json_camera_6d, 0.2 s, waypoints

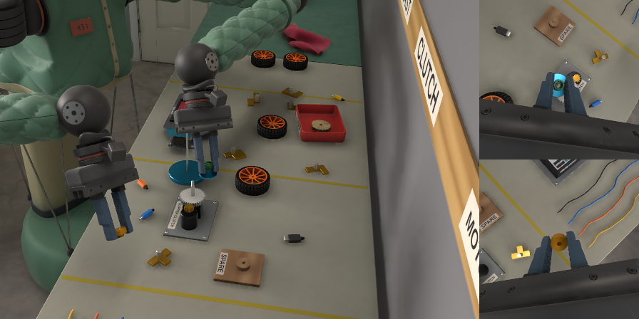R -207 120 951, 25 96 11, -61 25 -75, 24. L -64 15 1136, 11 99 6, -96 12 -24, 17. Camera 1646, 4 -81 -58
{"right": {"position": [-0.207, 0.120, 0.951], "rotation": [0.749, -0.120, -0.652, -0.614, 0.248, -0.750], "gripper": 0.024}, "left": {"position": [-0.064, 0.015, 1.136], "rotation": [0.249, 0.026, -0.968, -0.962, 0.121, -0.244], "gripper": 0.017}}

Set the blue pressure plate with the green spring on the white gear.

{"right": {"position": [-0.206, 0.120, 0.951], "rotation": [0.749, -0.120, -0.652, -0.613, 0.247, -0.750], "gripper": 0.020}, "left": {"position": [-0.090, 0.017, 1.138], "rotation": [0.250, 0.026, -0.968, -0.962, 0.120, -0.245], "gripper": 0.012}}
